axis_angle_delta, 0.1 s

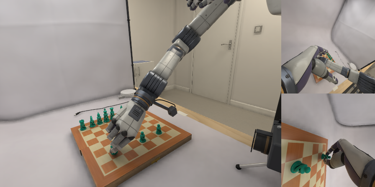R 710 -198 54, 55 -36 -75, 58 81 3, 4, tips 15 33 124, 16 60 126, 6 44 67, -10 41 60, -21 40 54. L 437 -118 429, -15 -81 -57, -98 18 0, 96, tips 15 12 123, 21 -106 124, 4 -106 125, -13 -107 122, -28 -104 102. Camera 801 152 325, -45 -84 -31, -87 49 -7

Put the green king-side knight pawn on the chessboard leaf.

right position: 0.0 -0.1 -0.7; gripper: 0.0; thumb: 0.0 0.7 -0.2; index: 0.1 -0.7 -0.2; middle: 0.0 0.0 0.0; ring: 0.0 0.0 0.0; little: 0.0 0.0 0.0
left position: 0.0 0.0 0.0
